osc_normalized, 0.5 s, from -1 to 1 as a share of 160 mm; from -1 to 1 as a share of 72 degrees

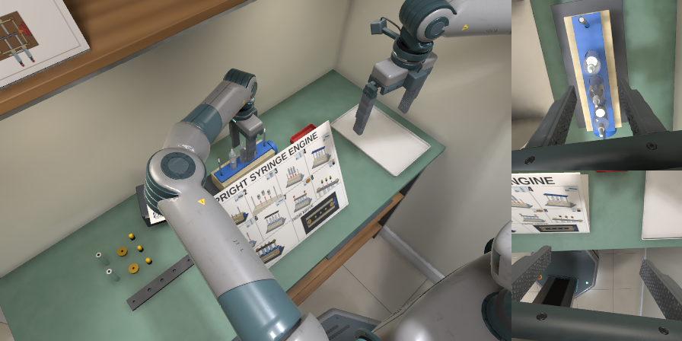R 482 -203 365, 0 0 -100, 0 -100 0, 128. L 720 51 130, 0 0 -100, 98 19 0, 60. Base. Camera 138 333 977, 49 -27 -83, -49 -87 0

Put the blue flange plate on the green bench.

[0.000, 0.000, 0.000, 0.000, 0.000, 0.000, -1.00, -0.001, 0.000, -0.177, 0.000, 0.000, 0.000, 0.07, 0.000, 0.000, 0.000]
